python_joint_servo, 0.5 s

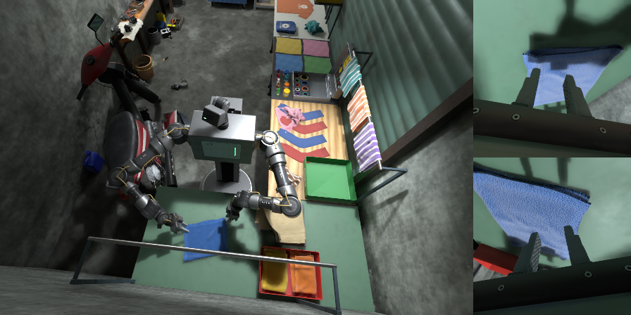R joints 82 46 -97 105 -48 3 24, 523 -180 881, 10 52 -85, -82 -44 -37, 36. L joints 87 23 -108 129 -57 -39 99, 445 65 883, 37 -35 -86, 93 13 34, 35. Torso joints 734. Base. Camera 769 123 2278, -48 -3 -88, -9 100 2
right.servo_j([1.426, 0.799, -1.701, 1.835, -0.845, 0.047, 0.419])
right.gripper.move(0.036)
left.servo_j([1.522, 0.409, -1.880, 2.243, -1.001, -0.685, 1.721])
left.gripper.move(0.035)
torso.move(0.734)
base.move(0.000, 0.000, 0.000)

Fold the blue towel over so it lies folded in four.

right.servo_j([1.458, 0.694, -1.740, 1.898, -0.882, -0.062, 0.200])
right.gripper.move(0.039)
left.servo_j([1.531, 0.426, -1.862, 2.120, -0.967, -0.547, 1.355])
